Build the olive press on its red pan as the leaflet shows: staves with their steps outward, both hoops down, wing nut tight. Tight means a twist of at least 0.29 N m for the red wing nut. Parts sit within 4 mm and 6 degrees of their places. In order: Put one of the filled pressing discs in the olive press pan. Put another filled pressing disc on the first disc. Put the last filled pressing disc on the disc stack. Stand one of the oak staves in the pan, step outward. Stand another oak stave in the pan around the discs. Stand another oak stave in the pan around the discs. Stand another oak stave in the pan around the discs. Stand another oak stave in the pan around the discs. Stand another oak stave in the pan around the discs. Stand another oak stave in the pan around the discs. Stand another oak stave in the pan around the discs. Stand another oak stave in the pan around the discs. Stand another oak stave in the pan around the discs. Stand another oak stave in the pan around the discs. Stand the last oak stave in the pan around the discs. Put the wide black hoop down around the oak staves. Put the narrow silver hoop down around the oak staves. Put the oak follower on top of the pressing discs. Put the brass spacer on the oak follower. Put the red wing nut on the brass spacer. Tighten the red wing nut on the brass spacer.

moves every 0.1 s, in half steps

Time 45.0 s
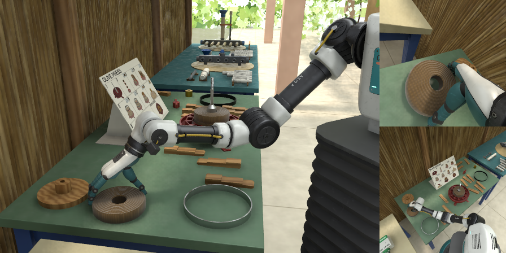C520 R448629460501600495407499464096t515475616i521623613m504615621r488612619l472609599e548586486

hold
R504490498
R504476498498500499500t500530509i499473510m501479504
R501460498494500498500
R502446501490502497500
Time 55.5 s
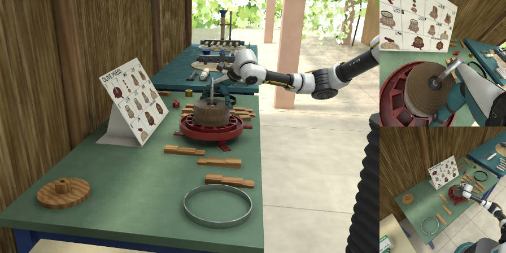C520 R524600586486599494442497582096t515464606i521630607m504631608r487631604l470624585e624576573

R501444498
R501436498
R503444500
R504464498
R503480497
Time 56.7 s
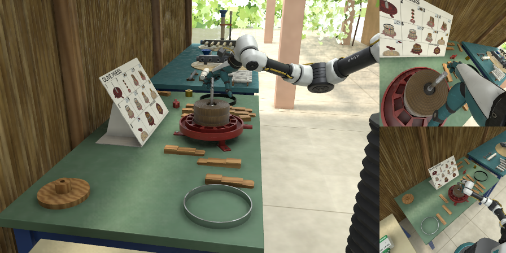C520 R524588586486599494442497582096t516469611i519624613m504605615r487616611l470619590e621570575

Rt501518511i496482510m502439461r502425465l509421489
Rt502512507m502472469r503457457l507440459
Rt502505503m501493486r502488473l504475462
Rt499502501i500499501m501498494r501498490
Rr500499494l501500494
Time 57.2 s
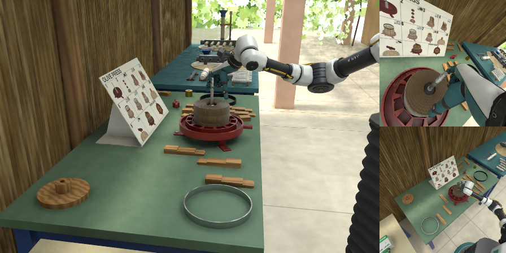C520 R524588586487599494442497582073t517487623i515606623m506544576r490541570l478539564e621570575

R501492498t498508501i500487502m500499498
R501476498t499512501i500488502
R501456498t500513501i500487501l500500499
R503430497500498500500t500512500i500488500
R502410494501494498500t500513500i500488500
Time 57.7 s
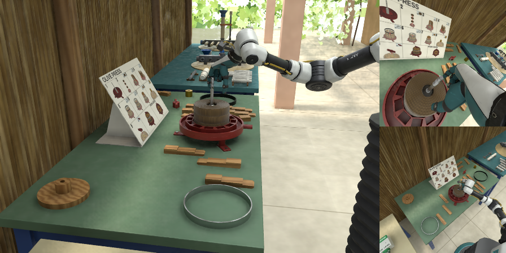C520 R524581586487599494442497581049t515502624i515589626m506544574r490540566l479539560e619568576

R504404485503486497500t500513500i500489500
R503414474504478495500t500512500i500495500
R504438464505466494500t500504500i500495500
R504466451505454494500t500502500i500496500
R506496443509442492500t500502500
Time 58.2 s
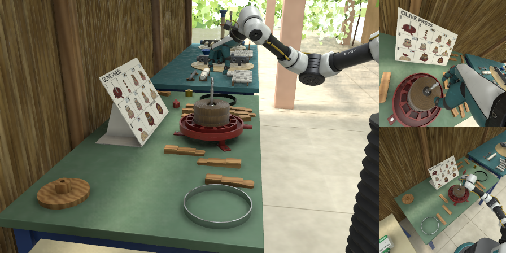C520 R524564579492600495424497565030t515516624i515577626m506544574r490540566l479539560e614562576

R507516435511436493500t500505499i500494499m500500499r500500499
R507530430511434493500t501516497i501484497m500500497r500500497l500500497
R507532430512432495500t500504500i500495500m500500499r500501500l500500499
R505534431514434496500t500496501i500505501m500500501r500500501l500500501
R506532434513438497500
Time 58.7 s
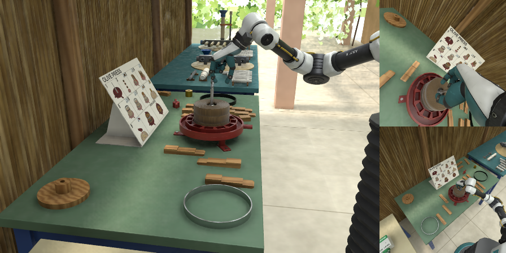C520 R526571563498600504401498513018t515523624i516570625m506543573r490540565l478539559e618563578

R506528443508446499500
R506520455507458501500
R504512470504472501500
R503506481503482500500
R502500491
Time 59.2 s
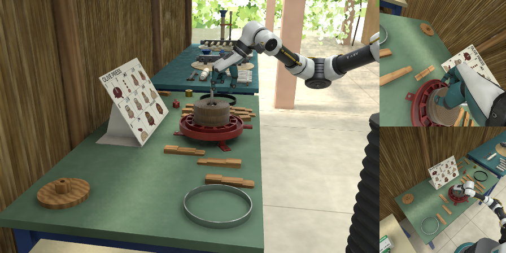C520 R527576554497599510402499479025t515519624i515575625m506543574r490540566l478539560e619567577

hold
hold
hold
B504499500
B513496500
R497498497 B524492499
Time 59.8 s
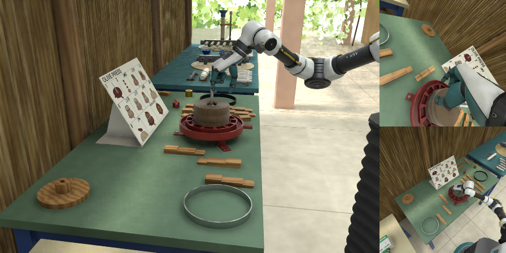C520 R526576553496599510402498478025t515518624i515575625m506543574r490540566l478539560e617567577

B531490499
B530491500
B523493500
B511497500
hold
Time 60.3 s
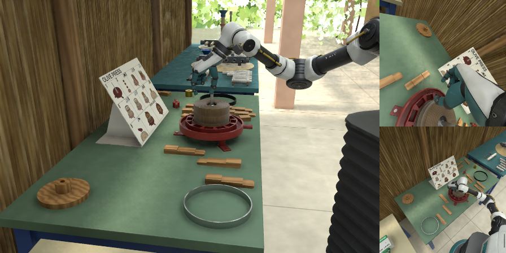C520 R509577554497600510402499479025t515518624i515575625m506543574r490540566l478539560e604566578

hold
hold
R496502499500500500500
hold
hold
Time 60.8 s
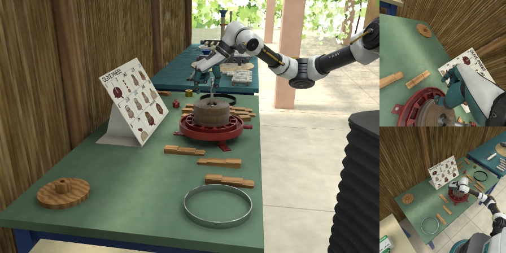C520 R512577554496599510402499478025t515518624i515575625m506543574r490540566l478539560e604567577

R501496498
hold
hold
hold
R502506488502492501500
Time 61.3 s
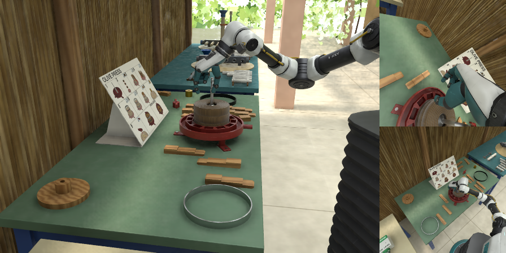C520 R511577554496599510402498478025t515518624i515575625m506543574r490540566l478539560e604567577

R505516478504480501500
R507530464507466501500
R507540454509454502500
R509554442510444506500
R510558438510440506500
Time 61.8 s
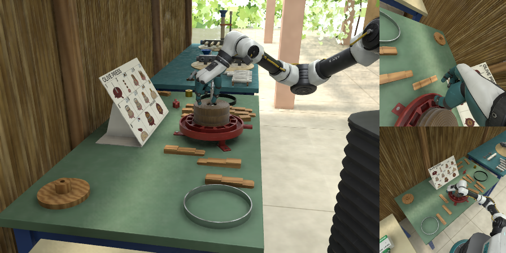C520 R512586545490598514414499449025t515518624i515575625m506543574r490540566l478539560e605573574

R511560437509440508500
R509558440508440509500
R510558441508440509500
R511554444507442511500
R510550448507446511500
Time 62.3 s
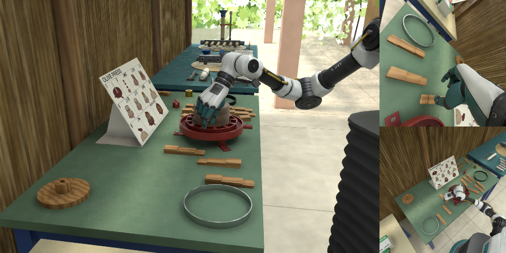C520 R514601530475596513452499413025t515518624i515575625m506543574r490540566l478539560e607584564

R509546452505450509500
R506536461502460507500
R506522474501472506500
R504510485500484503500
R504504493502494501500
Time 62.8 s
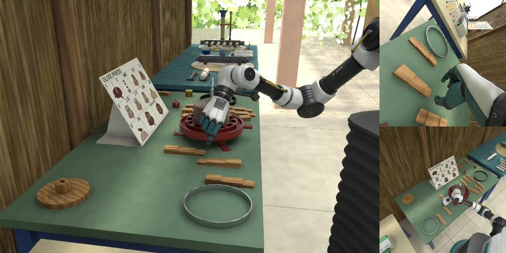C520 R515610522467594506481500402025t515518624i515575625m506543574r490540566l478539560e606588557

hold
hold
hold
R503514500
R502536501
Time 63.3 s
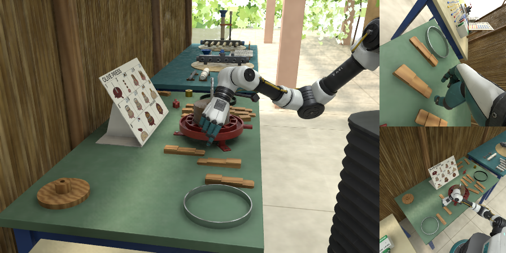C520 R515611521467594507481500402025t515518624i515575625m506543574r490540566l478539560e607589556

R503556500500498500500
R501562498
R501556498
R503546500
R503534500
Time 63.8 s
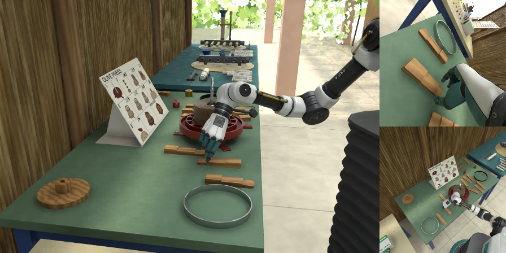C520 R515626522467594506482500402025t515518624i515575625m506543574r490540566l478539560e610593552

R503526500
R501514498
hold
hold
Rt500506500i500495500
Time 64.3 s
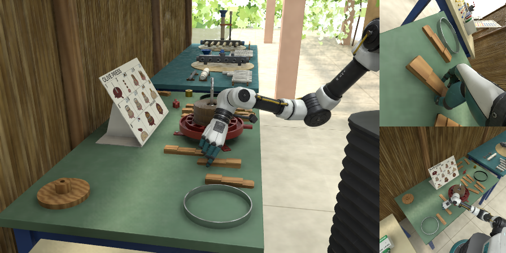C520 R515630522466594506482500402025t515518624i515574625m506543574r490540566l478539560e610594551

hold
Rt500506500
Rt500505500i500495500
Rt500505500i500495500
Rt500501499i500498499
Rt501505499i501495499m500500498r500501498l501500498
Rt501504499m500500497r500500497
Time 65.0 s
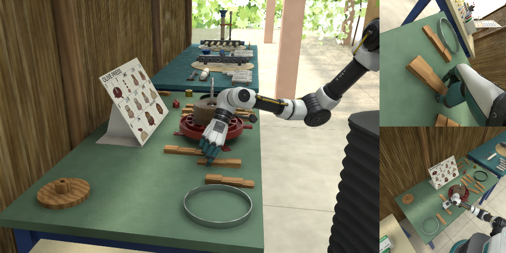C520 R515630522467594506482500402017t515524624i515570625m506544573r490540565l479539559e610594551

Rm500500497r500500497l501500497
Ri500495499m500500497r500500497
Rt500504499l500500498
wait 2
R503478500500500503500
R503456500501500506500
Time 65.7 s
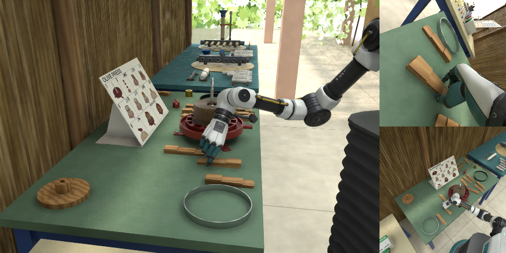C520 R515629522466594506482500402017t515524624i515570625m506544569r490540562l479539556e610594552

R503432497501500508500
R504422498502500510500
R504418498502500510500m500500499r500501499l500501499
R504418498501500508500
R501428498501500508500
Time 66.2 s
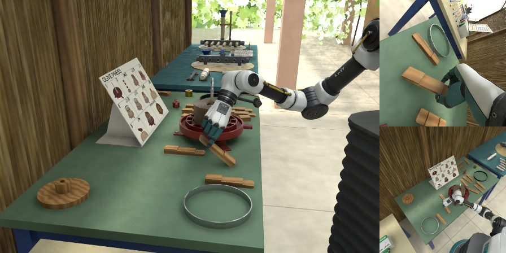C520 R515611522459591507482500402017t515524624i515570625m506544568r490541561l478540555e610589559

R501444498502500510500
R503468497503500518500
R505486497505500525500
R507498498505500528500
R507498498504500524500
